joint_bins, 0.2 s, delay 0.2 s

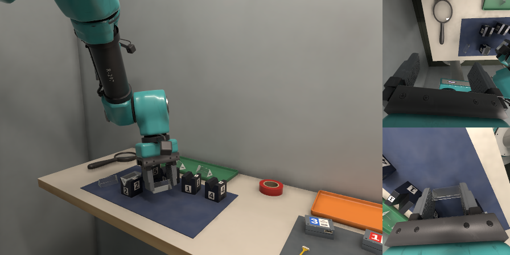R joints -25 52 101 -37 51 157, 612 -38 44, -5 -21 -98, -98 21 0, 49. L joints -10 28 86 -21 71 18, 643 273 297, 0 0 -100, 0 -100 0, 94. Camera 270 -516 316, 67 71 -22, 73 -68 0

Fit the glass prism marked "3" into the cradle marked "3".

131 121 122 152 117 100 119 128 128 128 128 128 128 255
